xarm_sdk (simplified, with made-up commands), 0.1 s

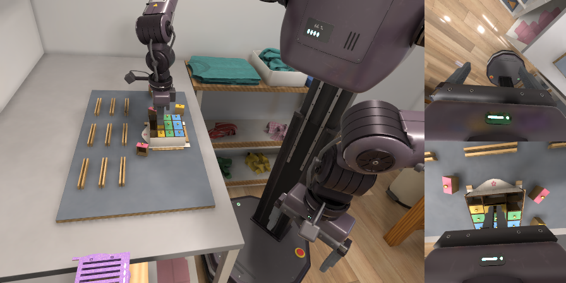R 323 -363 73, -1 0 -100, -57 -82 0, 6. L 407 177 111, 0 0 -100, 0 -100 0, 110. Base. Camera 771 192 564, -63 -47 -62, -67 73 14
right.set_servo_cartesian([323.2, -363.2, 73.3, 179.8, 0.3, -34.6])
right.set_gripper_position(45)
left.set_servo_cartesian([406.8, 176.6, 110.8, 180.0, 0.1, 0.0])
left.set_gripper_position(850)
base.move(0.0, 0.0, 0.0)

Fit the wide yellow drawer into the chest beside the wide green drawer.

right.set_servo_cartesian([323.3, -363.4, 62.8, 180.1, -0.1, -34.6])
right.set_gripper_position(161)
left.set_servo_cartesian([406.9, 176.5, 110.7, 180.0, 0.1, 0.0])
base.move(0.0, 0.1, 0.0)
